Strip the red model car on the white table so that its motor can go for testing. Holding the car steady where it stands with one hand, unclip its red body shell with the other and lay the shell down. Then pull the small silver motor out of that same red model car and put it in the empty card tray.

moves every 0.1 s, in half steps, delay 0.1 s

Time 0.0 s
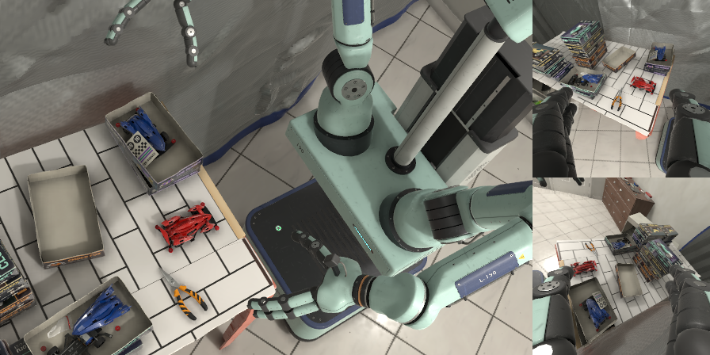C561 R492779474485556419405468496152t500408677i515590678m485590678e591733533 L564801358428559536548505587152t500592677i515409678m485409678e688732374

hold
R501512492498504500500t500504500i500497500m500497500 L493508507500496500500t500496500i500504500m500504500
R501532480496508497500t500507500i500493500m500493500 L482522519498490498500t500493500i500508500m500508500
R503554460492514497500t500510500i500490500m500490500 L469540537499482494500t500490500i500510500m500510500
R504568444491522494500t500510500i500489500m500489500 L459554550499476494500t500489500i500510500m500510500
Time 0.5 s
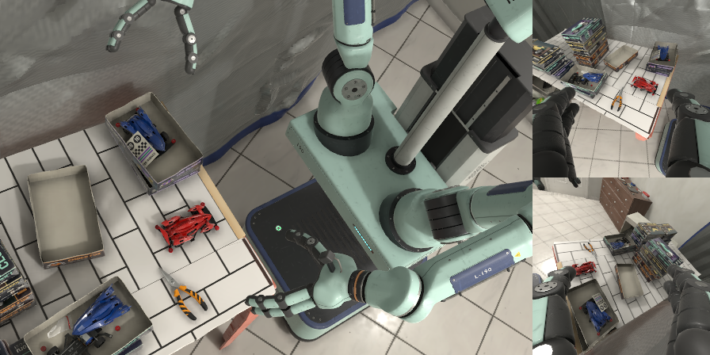C561 R492783471482555418405469500149t500414677i515585679m485585679e592733534 L561804361427560532544505590149t500587677i515415678m485415678e687732374

R507574432489526494500t500509500i500490500m500490500 L454564557499472494500t500491500i500510500m500510500
R509574426491526492500t500507500i500489500m500489500 L453566561497470493500t500492500i500511500m500511500
R509566433495524491500t500506499i500490499m500490499 L456560555497474495500t500494500i500511500m500511500
R509554445497520491500t500506499i500490499m500490499 L466550547498478498500t500494500i500511500m500511500
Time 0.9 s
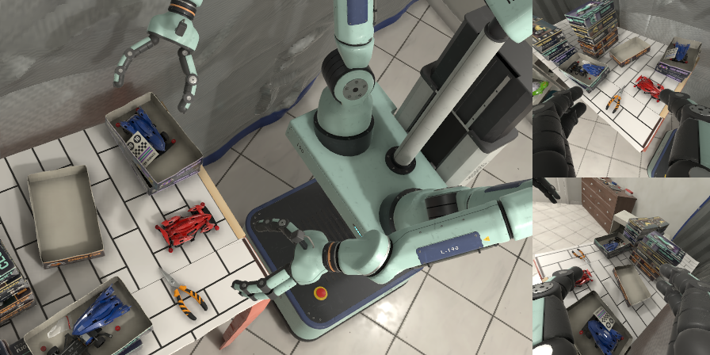C561 R493799456471550419405475519125t500425677i515572679m485572679e594732533 L551817372425564517526504597124t500575677i515428678m485428678e682731374

R510546453497516493500t500507500i500490500m500490500 L473544540498480498500t500494500i500511500m500511500
R507542457499516494500t500507500i500489500m500489500 L475538538498482498500t500493500i500510500m500510500
R507538461501514494500t500508500i500494500m500494500 L476536536498484498500t500492500i500504500m500504500
R508534465503514494500t500509500i500495500m500495500 L480532531496484499500t500492500i500504500m500504500
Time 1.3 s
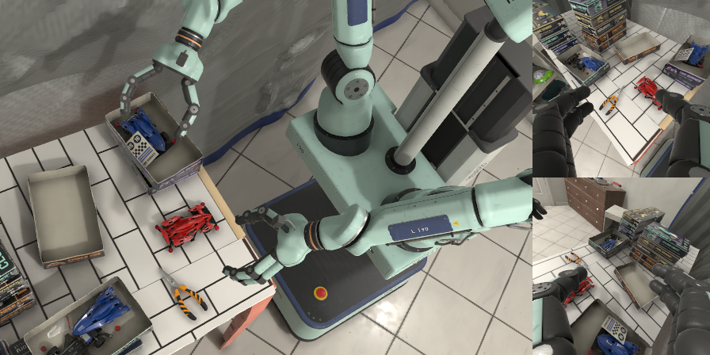C561 R494809446464551422407481531104t500433677i515559678m485559678e592732532 L545826381425566506512504599104t500567677i515441678m485441678e672731376

R510534467503514492500t500509500i500496500m500496500 L483530530496486499500i500500499m500500499
R510534467503514492500t500499500i500497500m500497500 L483532530496486499500t500498500i500506500m500506500
R511548457506518491500t500507500i500490500m500490500 L477544541496480501500t500502500i500501500m500501500e431500537
R515562446508522487500t500499500i500499500m500499500 L471558554493474505500t500499499e406506553
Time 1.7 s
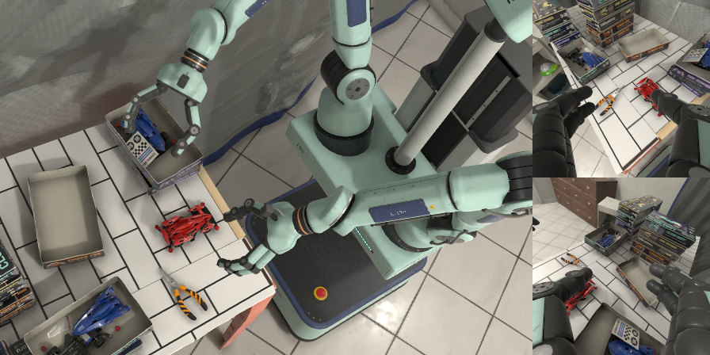C561 R496816439459555427410485540094t500439677i515555678m485555678e589732530 L541834387425566496501507600095t500562677i515444678m485444678e662730381

R518568444511524484500t500504500 L470562560491472507500i500501500m500501500
R517562450513524486500t500502500 L472560558490474509500t500487500i500508500m500508500
R518552454512522488500 L474556554490476512500t500497500i500499500m500499500
R517550460515520486500 L477554553489476514500i500498500m500498500
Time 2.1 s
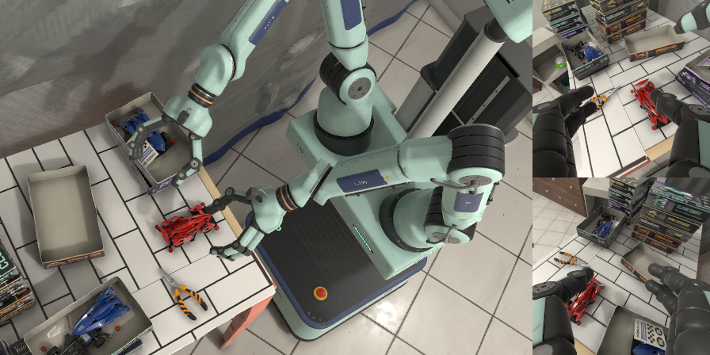C561 R499830428454565439416491554088t500443677i515554678m485554678e581734524 L535846398424562478481512598086t500556677i515448678m485448678e642732394

R516550464515520486500 L479554553489478516500
R521548463517520485500 L481552552489480518500
R519544463516518487500e457516454 L483554550488484520500
R519542463515518486500 L486552548490486523500
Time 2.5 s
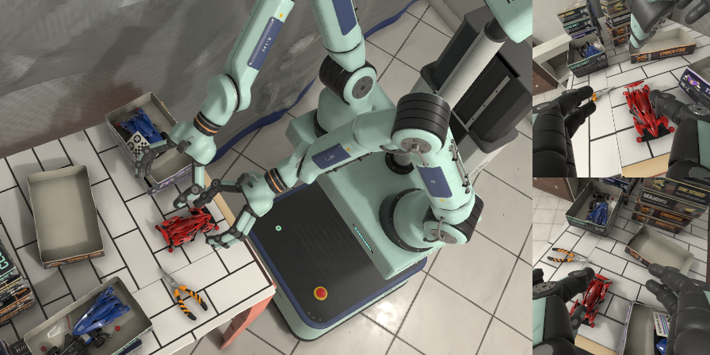C561 R503841420453575454424493565088t500444677i515554678m485554678e573736515 L531857409422550462465516592091t500558676i515444678m485444678e621741414

R521546463517520485500 L490550545490488523500
R525546458517520483500 L491544539490488521500
R525540462517520485500 L495536530493492517500
R520532469515516486500 L499524520496496513500
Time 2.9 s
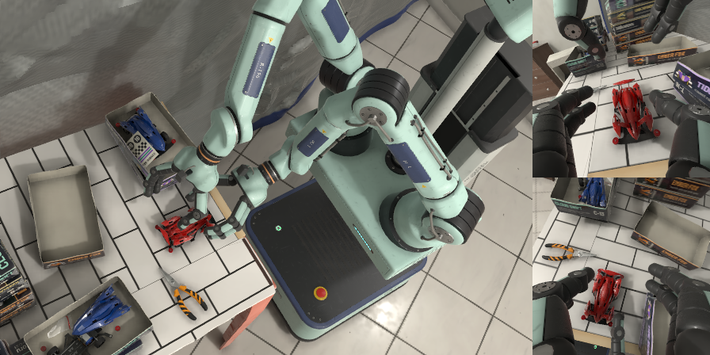C561 R507851412458585469433493574088t500444677i515554678m485554678e564740503 L528867418420535452454515588091t500558676i515444678m485444678e609756438

R517522474510512490500 L501512508
R511514482507508493500
R505506493
R502502498
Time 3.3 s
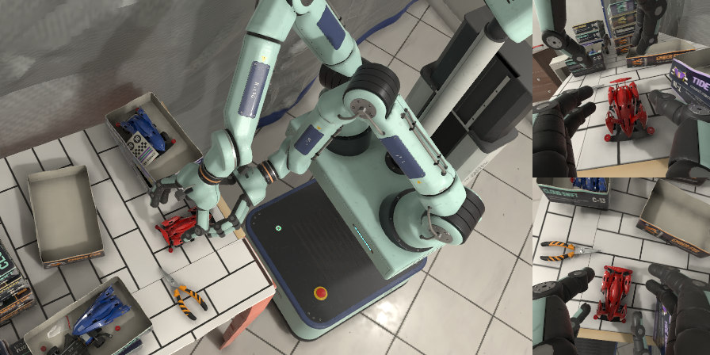C561 R510855408461590479439492579088t500444677i515554678m485554678e560743493 L528869419419531451453514587091t500558676i515444678m485444678e607762445

hold
hold
R500512500 L484516489497500506500t500497500i500502500m500502500
R500526500 L469530480494500509500
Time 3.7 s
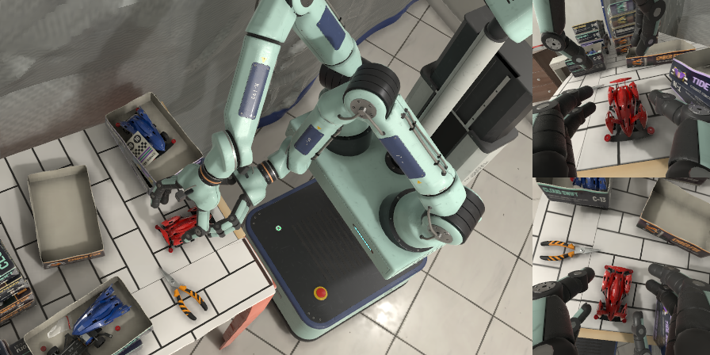C561 R510855408461590479439492579088t500444677i515554678m485554678e560743493 L528869419418530451453514587091t500558676i515444678m485444678e607762445

R498534500 L467538480492500511500t500490500i500507500m500507500
R498532500 L474534483494500509500t500499500i500501500m500501500
R502532500 L486528489497500506500
R500534500 L491522494i500498500m500498500
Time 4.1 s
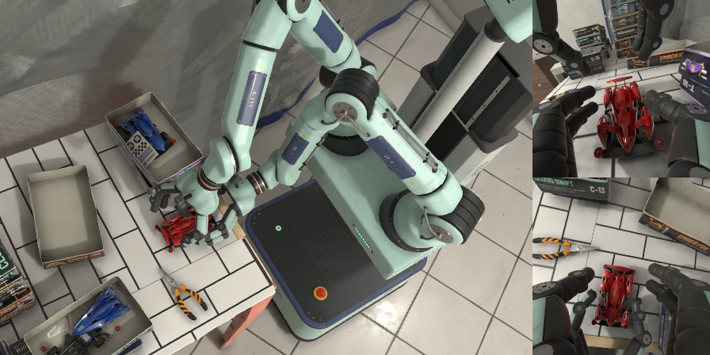C561 R510862408461590479439492579088t500444677i515554678m485554678e558745490 L522877415417523449452515586082t500552677i515448678m485448678e600773449

R500530500 L496522497
R500526500 L500520500
R500516500 L502512500
hold
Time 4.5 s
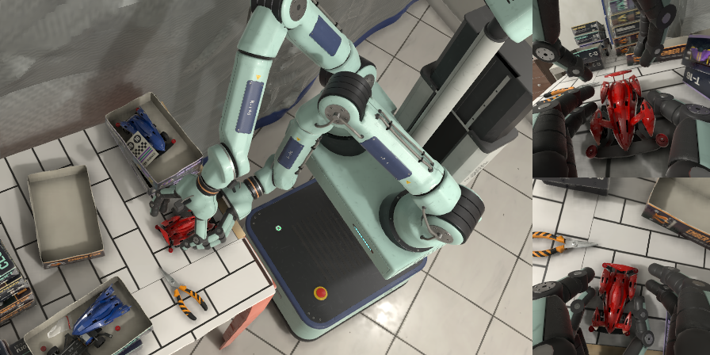C561 R510869408462590479439492579088t500444677i515554678m485554678e556748487 L521881415417522449451515586085t500554676i515447678m485447678e597779451

R500500500
hold
Lt500499500i500487500m500511500
Lt500485500i500491501m500513500
Lt500483500i500490501
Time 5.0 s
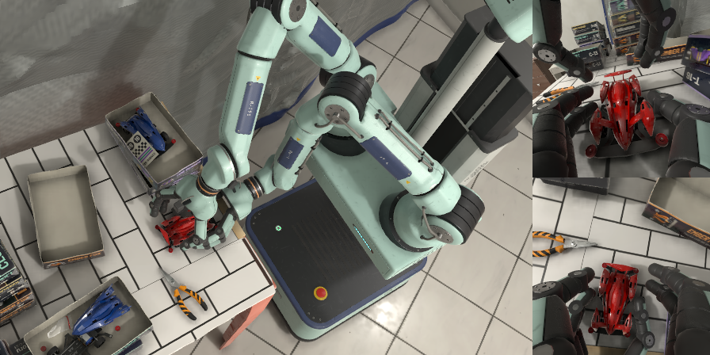C561 R510869408461590479439492579088t500444677i515554678m485554678e556748487 L521881415417522449451514586085t500554676i515441678m485451678e597779451

Li500493501m500509500
L500502498i500493501m500513499
Li500493500m500519497
Li500493500m500520497
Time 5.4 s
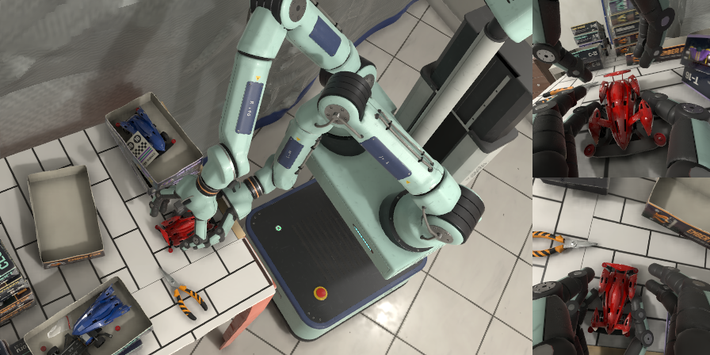C561 R510869408461590479439492579088t500444677i515554678m485554678e556748487 L521881415417522449452515586081t500546677i515431680m485453679e597779451

Li500493500m500520497
Li500493500m500520497
Li500493500
hold
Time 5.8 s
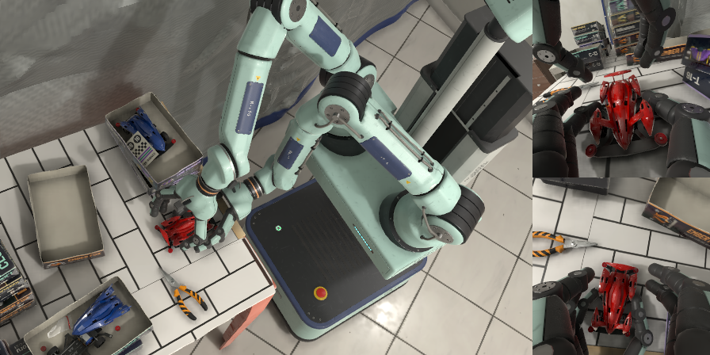C561 R510869408461590479439492579088t500444677i515554678m485554678e556748487 L521881415417522449452515586086t500547678i515423680m485455679e597779451

hold
hold
R500514498 L502508500
R498528498 L502510500
R498532498
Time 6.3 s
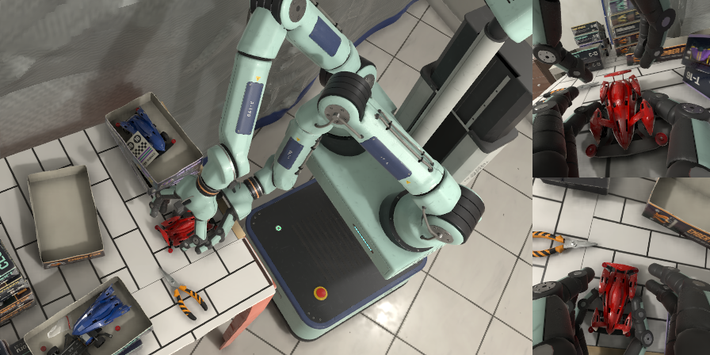C561 R510870408461590479439492579088t500444677i515554678m485554678e555748486 L521881415417522449452515586088t500547678i515419680m485455679e597779451

R500526498 Li500493499m500506499
R500520500 Lm500511498
R500516500 Li500493499m500515497
R500508500 L502508498i500493498m500520497
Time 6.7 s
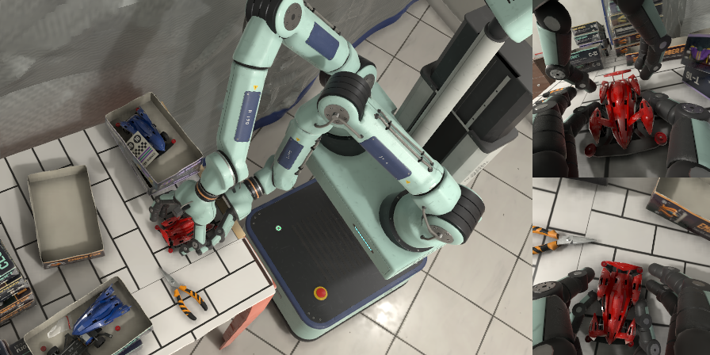C561 R510876408461590479439492579088t500444677i515554678m485554678e553751483 L521881415416521450452514586090t500546678i515414679m485453679e597779451

hold
Lm500520497
hold
Rt500502500i500498500m500498500
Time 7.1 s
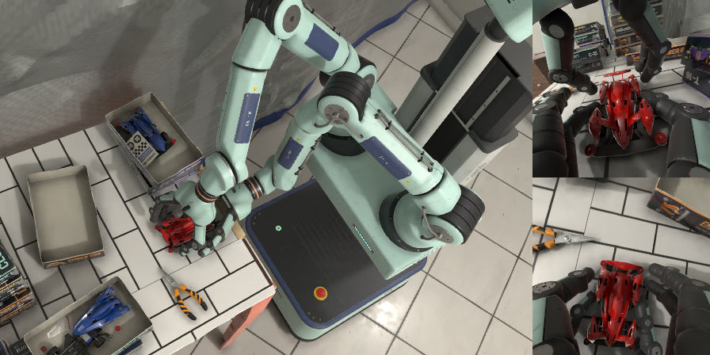C561 R510877408461590479439492579088t500444677i515554678m485554678e553751483 L521881415416521450452514586094t500547678i515407677m485454678e597779451

R498500500t500505500i500495500m500495500
R496500497t500508500i500491500m500491500
R496502497500500498500t500510500i500489500m500489500
Rt500511500i500489500m500489500
R500500500t500503500i500497500m500497500
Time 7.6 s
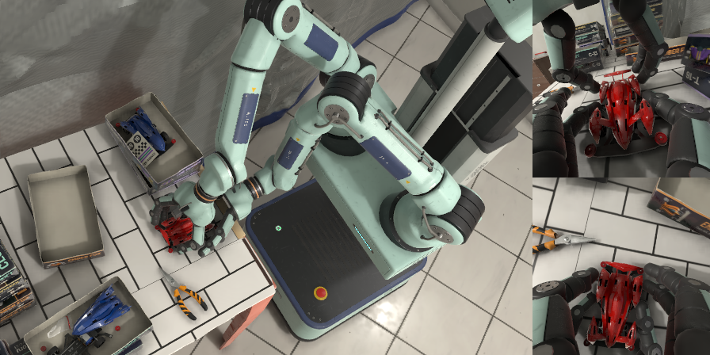C561 R510877407462590479439492579070t500453677i515545678m485545678e553751482 L521881415416521450452514586094t500547678i515407677m485454678e597779451

Rt500506499i500497500m500496500
Rt500510498i500494499m500492499
Rt500511498i500493499
Rt500513498i500489499m500488499
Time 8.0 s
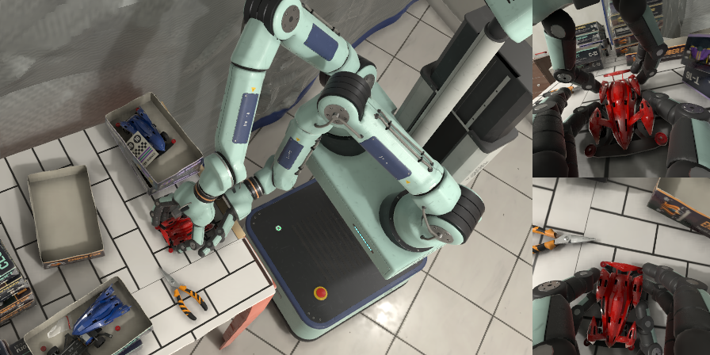C561 R510877407462590479439493579067t500455676i515543678m485545678e553751483 L521881415416521449452514586094t500547678i515407677m485454678e597779451

Rm500488498
Rt500513498
hold
Rt500510499i500493499m500492499
R500498500t500503500i500498500m500497500
Rt500499500i500501500m500501500
R500498500
Rt500499500i500501500m500501500
Ri500501500m500501500
Rt500498500i500502500m500502500
Ri500502500
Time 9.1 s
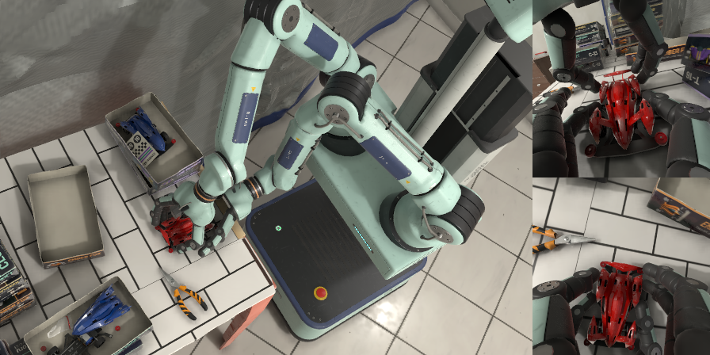C561 R510877408462590479439493579070t500453677i515545678m485546678e553751483 L521881415416521449452514586094t500547678i515407677m485454678e597779451

hold
Ri500502500
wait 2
Rt500504500i500496500m500496500
Rt500505500i500495500m500495500
Rt500505500i500495500
Rt500501500i500499500m500499500
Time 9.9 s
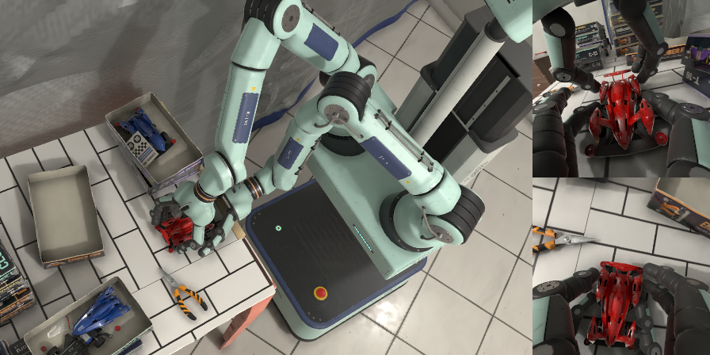C561 R510877408462590479439493579069t500453677i515544678m485545678e553751483 L521881415416521449452514586094t500547678i515407677m485454678e597779451

Rt500505499i500497499m500496499
Rt500510499i500493499m500492499
Rt500514497i500490498m500490498
Rt500513498
Rt500514498i500490499m500489499
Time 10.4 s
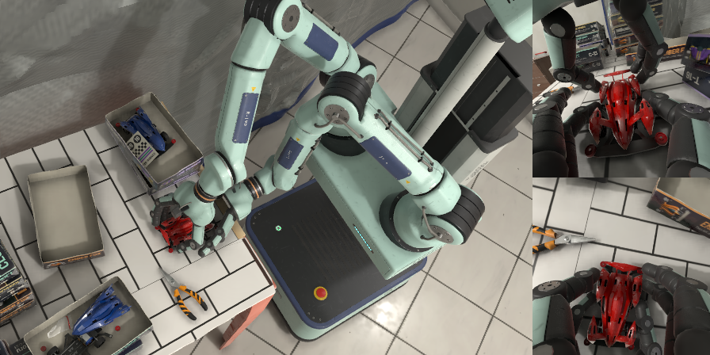C561 R510877408462590479439493579067t500455677i515543678m485545678e553751483 L521881415416521449452514586094t500547678i515407677m485454678e597779451

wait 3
R500498500
R500496500
R500494500
R500490500
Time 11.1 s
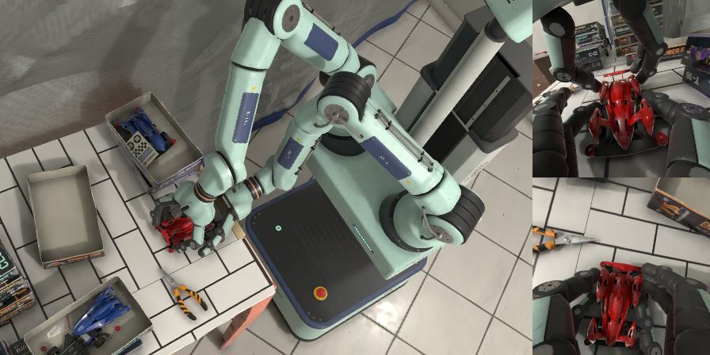C561 R510876408462590479439493579066t500455677i515543678m485544678e553751483 L521881415416521449452514586094t500547678i515407677m485454678e597779451

R500488500
R500490500
R498490500
R498486500
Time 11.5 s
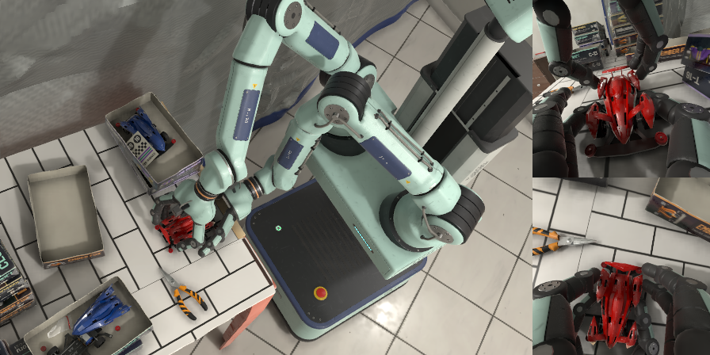C561 R510874408462590479439493579066t500455677i515543678m485544678e554750484 L521881415416521449452514586094t500547678i515407677m485454678e597779451

R500478500
R500470500
R500464500
R500464500
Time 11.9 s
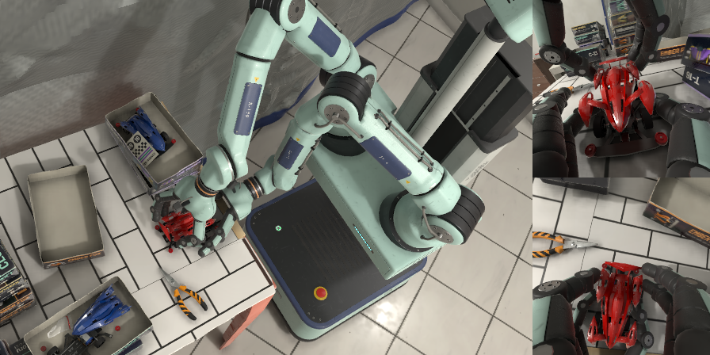C561 R510869408462590479439493579066t500455677i515543678m485544678e555748486 L521881415416521449452514586094t500547678i515407677m485454678e597779451

R500466500
R498470498
R498484498
hold
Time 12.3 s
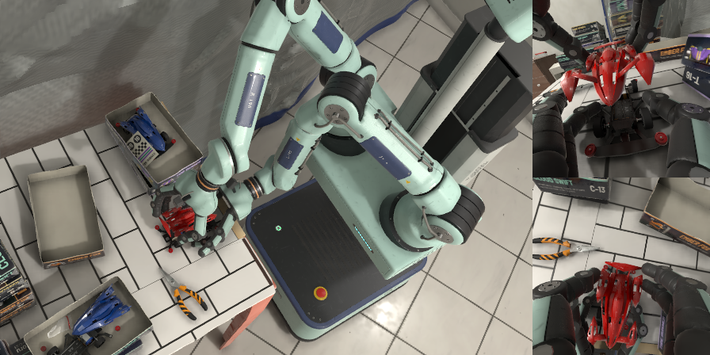C561 R510862407462590479439493579066t500455677i515543678m485544678e557746490 L521881415416521449452514586094t500547678i515407677m485454678e597779451

R500500500
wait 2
Re493504507
hold
Re485510514
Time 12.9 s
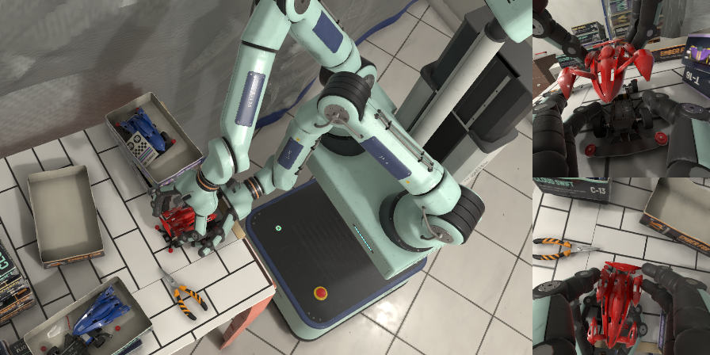C561 R510861407462590479439492579066t500455677i515543678m485544678e557746490 L521881415416521449452514586094t500547678i515407677m485454678e597779451

hold
R510494488e491506503
R528484468
R543478452
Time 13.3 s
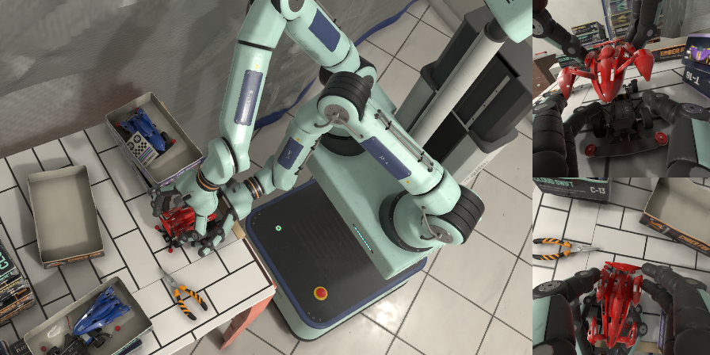C561 R511861407462590479439493579066t500455677i515543678m485544678e555748492 L521881415416521449452514586094t500547678i515407677m485454678e597779451

R555474440
R560478435
R560486433
R560502433
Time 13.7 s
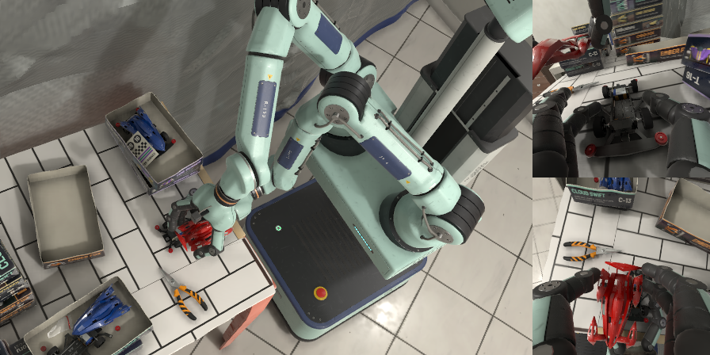C561 R523856393462590479439493579066t500455677i515543678m485544678e559747482 L521881415416521449451514586094t500547678i515407677m485454678e597779451

R560514433
R559528437
R557536441
R543544452
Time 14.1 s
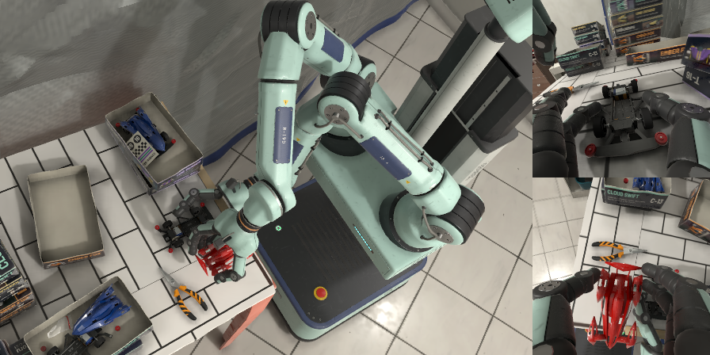C561 R534858381462590479439492579066t500455677i515543678m485544678e561749471 L521881415416521449451514586094t500547678i515407677m485454678e597779451

R528550468
R513554484e485530467
R505556495e477530478
R500548500e480526484
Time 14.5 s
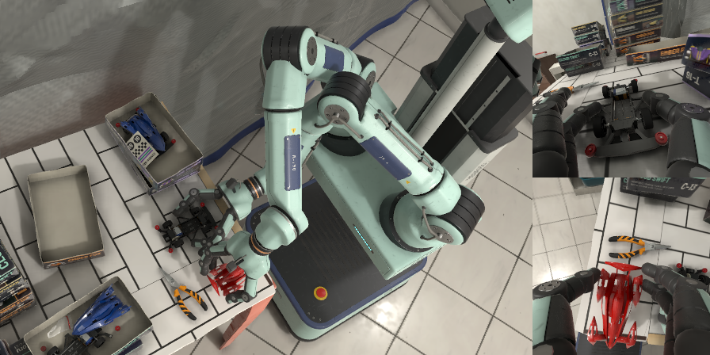C561 R541869373462590479439492579066t500455677i515543678m485544678e561755460 L521881415416521449452514586094t500547678i515407677m485454678e597779451

R500536500e483520491
R500526500e487516494
R500520500
R500512500
